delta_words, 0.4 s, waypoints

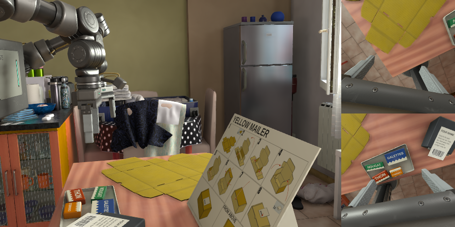R -215 182 900, 0 100 0, 9 0 -100, 110. L -279 209 1361, 7 100 -5, -53 0 -85, 110. Base. Camera 420, -1 15 99, 100 4 0

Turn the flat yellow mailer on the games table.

R right 38 down 19 away 24 ccw 4 tipright 3 close 44 L left 1 down 53 near 2 tipaway 1 ccw 4 tipleft 1 close 40 B500500500
